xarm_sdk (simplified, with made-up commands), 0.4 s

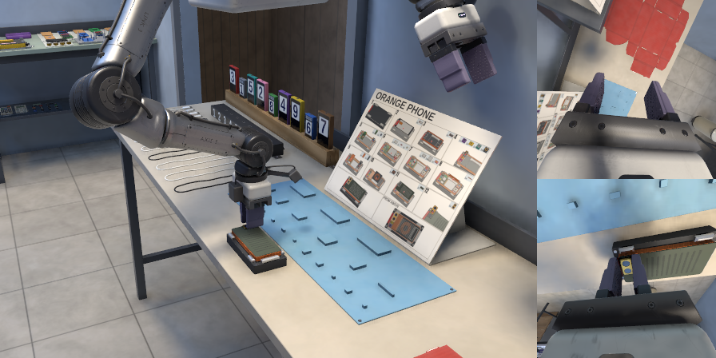R 191 -192 51, 0 0 -100, 97 -25 0, 19. L 624 -116 441, 56 0 -83, -1 -100 -1, 63. Base. Camera 1060 -900 645, -69 60 -41, 66 75 0
right.set_servo_cartesian([191.4, -192.3, 51.1, -179.9, -0.2, 75.4])
right.set_gripper_position(173)
left.set_servo_cartesian([623.9, -116.2, 440.8, -179.5, -34.2, -1.0])
left.set_gripper_position(571)
base.move(0.0, 0.0, 0.0)

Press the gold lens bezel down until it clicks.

right.set_servo_cartesian([189.6, -197.4, 51.0, -179.9, -0.1, 75.3])
right.set_gripper_position(1)
left.set_servo_cartesian([623.9, -116.3, 440.9, -179.5, -34.2, -1.0])
base.move(0.1, 0.0, 0.0)
